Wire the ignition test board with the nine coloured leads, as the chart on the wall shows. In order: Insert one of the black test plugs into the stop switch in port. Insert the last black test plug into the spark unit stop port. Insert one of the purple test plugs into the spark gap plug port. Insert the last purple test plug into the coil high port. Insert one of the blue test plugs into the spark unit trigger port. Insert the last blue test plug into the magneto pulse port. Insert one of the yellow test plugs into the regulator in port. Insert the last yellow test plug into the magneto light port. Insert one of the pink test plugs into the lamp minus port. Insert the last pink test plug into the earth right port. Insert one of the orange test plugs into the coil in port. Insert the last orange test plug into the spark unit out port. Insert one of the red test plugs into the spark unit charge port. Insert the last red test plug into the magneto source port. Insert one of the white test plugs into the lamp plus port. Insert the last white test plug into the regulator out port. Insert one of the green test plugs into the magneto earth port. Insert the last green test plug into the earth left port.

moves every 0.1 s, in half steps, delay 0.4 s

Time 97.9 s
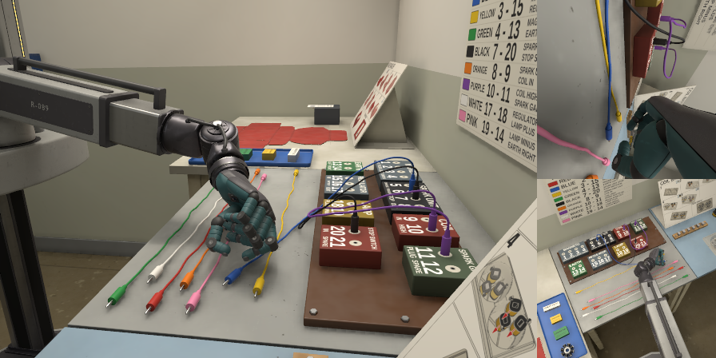C517 R486566379464554424591500458006t517530604i518566605m507536586r492531578l481532570e454532435

hold
R498522496500502500500
R498540495
R498542496498502501500
R500532500
R500518500
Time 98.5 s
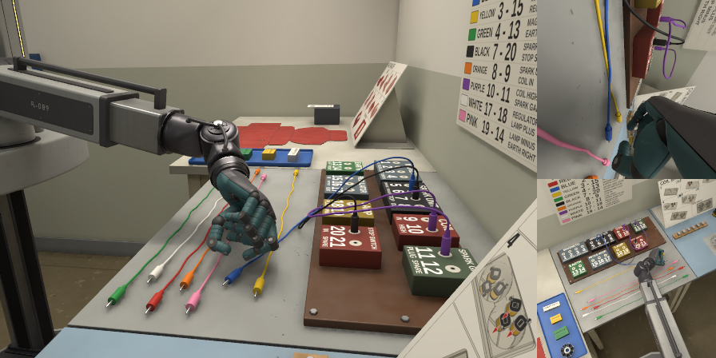C517 R486566379464554424591500458006t517530604i518566605m507536586r492531578l481532570e454532435

R502506499
hold
hold
Rt501503500i501496499
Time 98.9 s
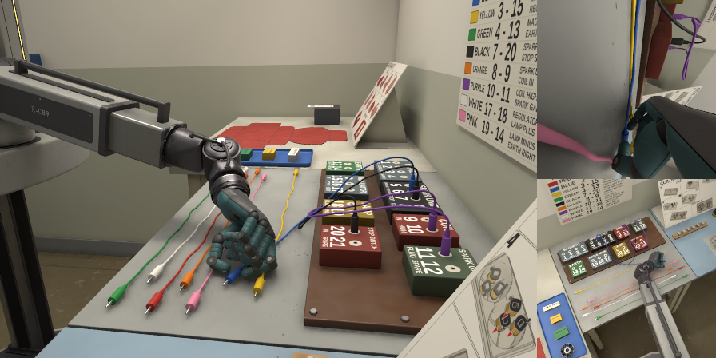C517 R486574378463553424590500456006t517530604i518566605m507536586r492531578l481532570e455539435

Rt501505500i501495499
hold
Ri501495499
Ri501495499
hold
